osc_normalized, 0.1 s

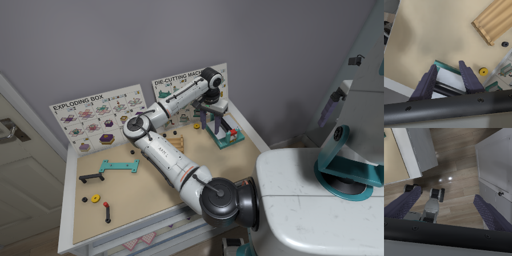R 380 -221 256, 0 0 -100, 2 -100 0, 128. L 459 247 147, 1 0 -100, 50 87 0, 53. Base. Camera -136 272 784, 68 6 -73, 3 -100 -6

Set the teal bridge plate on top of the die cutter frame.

[0.000, 0.000, 0.000, 0.000, 0.000, 0.000, -1.00, -0.019, 0.090, -0.008, 0.003, 0.008, 0.117, 0.17, 0.000, 0.000, 0.000]
